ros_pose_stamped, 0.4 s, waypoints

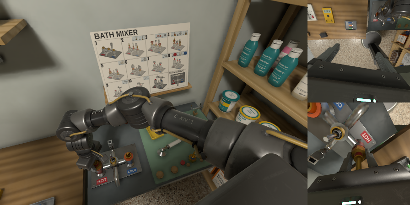R 501 69 100, 0 0 -100, -79 62 0, 38. L 400 271 531, 0 0 -100, -39 -92 0, 110. Base. Head -27 43. Camera 123 -38 767, 65 -33 -69, -46 -89 0
right_pose: {position: {x: 0.5007, y: 0.0689, z: 0.0995}, orientation: {x: 0.437, y: -0.900, z: 0.002, w: 0.000}}
right_gripper: {position: 0.0382}
left_pose: {position: {x: 0.3997, y: 0.2707, z: 0.5312}, orientation: {x: 0.980, y: -0.200, z: 0.000, w: 0.001}}
left_gripper: {position: 0.1100}
base: {forward: 0.0000, left: 0.0000, turn_left: 0.000}
head: {pan: -0.476, tilt: 0.757}

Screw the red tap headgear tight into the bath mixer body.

right_pose: {position: {x: 0.5009, y: 0.0689, z: 0.0999}, orientation: {x: 0.309, y: -0.951, z: 0.002, w: 0.001}}
right_gripper: {position: 0.0285}
left_pose: {position: {x: 0.3996, y: 0.2711, z: 0.5311}, orientation: {x: 0.980, y: -0.200, z: 0.000, w: 0.000}}
base: {forward: 0.0002, left: 0.0000, turn_left: 0.001}
head: {pan: -0.474, tilt: 0.758}
